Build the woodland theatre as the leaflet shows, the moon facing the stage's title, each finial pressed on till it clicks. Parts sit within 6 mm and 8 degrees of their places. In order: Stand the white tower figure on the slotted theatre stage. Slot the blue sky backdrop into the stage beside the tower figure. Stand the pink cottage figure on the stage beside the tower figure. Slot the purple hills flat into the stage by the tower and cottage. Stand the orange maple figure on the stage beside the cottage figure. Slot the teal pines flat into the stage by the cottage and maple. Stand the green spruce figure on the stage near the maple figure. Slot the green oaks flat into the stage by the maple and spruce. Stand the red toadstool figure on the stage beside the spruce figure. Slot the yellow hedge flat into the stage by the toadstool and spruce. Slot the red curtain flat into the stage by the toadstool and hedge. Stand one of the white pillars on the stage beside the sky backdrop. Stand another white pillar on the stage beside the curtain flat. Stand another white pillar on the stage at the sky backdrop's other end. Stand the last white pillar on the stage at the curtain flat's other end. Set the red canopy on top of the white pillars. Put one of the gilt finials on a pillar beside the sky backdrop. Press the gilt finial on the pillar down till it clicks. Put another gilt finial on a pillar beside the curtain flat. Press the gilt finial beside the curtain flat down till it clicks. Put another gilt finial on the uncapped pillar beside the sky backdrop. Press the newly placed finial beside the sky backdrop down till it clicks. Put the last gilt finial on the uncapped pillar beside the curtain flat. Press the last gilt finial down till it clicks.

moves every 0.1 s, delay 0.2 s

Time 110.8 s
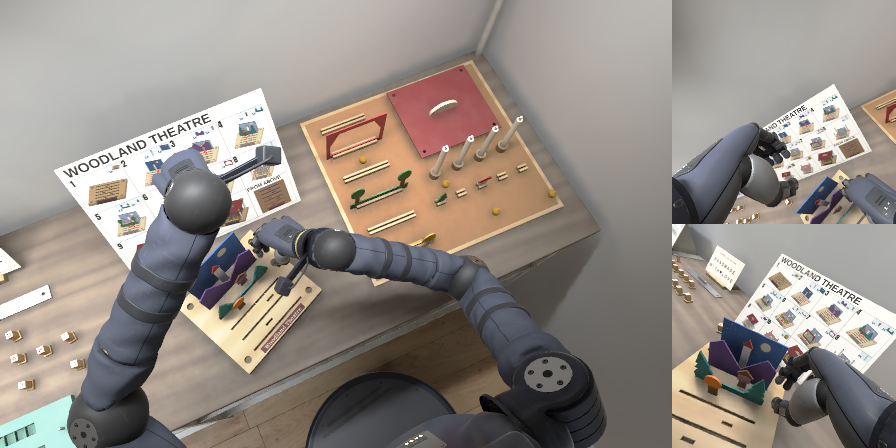C571 R467740320475596490427488567016t515531624i524563625m506562625r490540566l479539559e566739307 L450675326500600500557500418030t515476624i521431626m504431625r488430622l473428609e428666245

R547503519502506497500
R547503519501507496500
R547504519501507496500
R547504519502506497500
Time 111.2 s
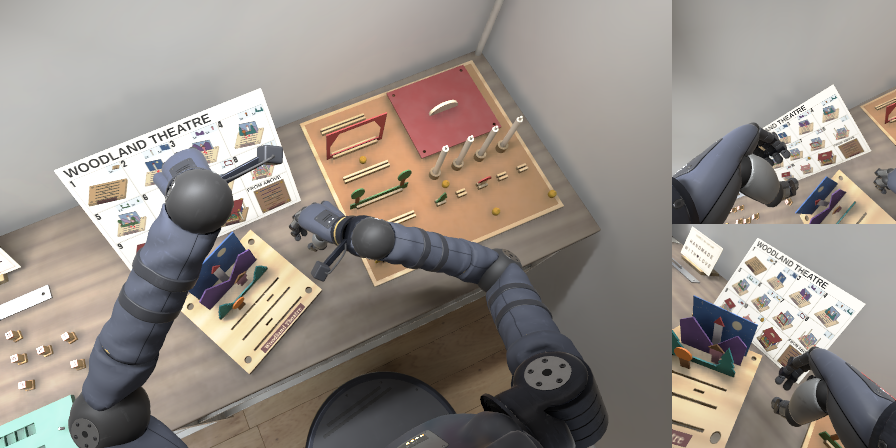C571 R490740330479598495434490575016t515531624i524563625m506562625r490540566l479539559e585737310 L450675326500600500557500418030t515476624i521431626m504431625r488430622l473428609e428666245

R547503519502506497500
R547503518501506496500
R547503519502506496500
R547503519502506497500
